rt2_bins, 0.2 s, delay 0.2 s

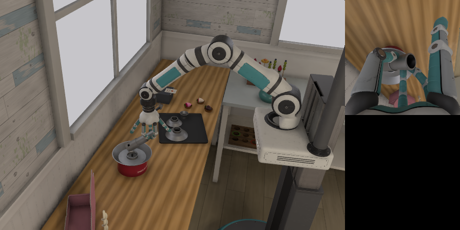R 659 -86 958, -7 -1 -100, -16 99 0, 28, tips 0 -26 146, 97 -31 142, 8 18 145, -10 18 144, -96 -31 142. Base. Camera 418 1352 2004, 8 -84 -53, -99 -12 5

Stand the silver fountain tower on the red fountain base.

0 130 129 130 128 128 128 235 128 128 128 128 128 128 129 128 128 127 128 128 128 128 128 128 128 128
